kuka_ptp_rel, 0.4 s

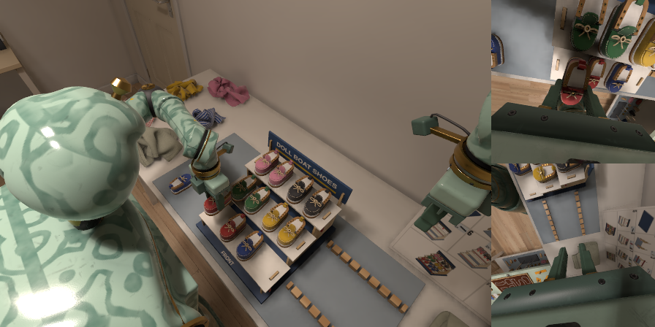R joints 149 45 -118 84 -104 126 -101, 504 -311 410, 0 0 -100, 100 0 0, 23. L joints 90 34 -80 135 125 -116 138, 339 87 172, 0 -9 -100, 0 -100 9, 40. Torso joints 262. Base. Camera 145 -281 799, 42 50 -76, 75 -66 -2

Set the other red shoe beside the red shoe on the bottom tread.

R: PTP_REL {A1 -0.05, A2 0.03, A3 -0.01, A4 0.00, A5 0.00, A6 -0.04, A7 -0.01}
L: PTP_REL {A1 -8.95, A2 0.55, A3 -2.56, A4 -1.15, A5 -11.76, A6 1.69, A7 -3.73}
L: GRIP(34.7)
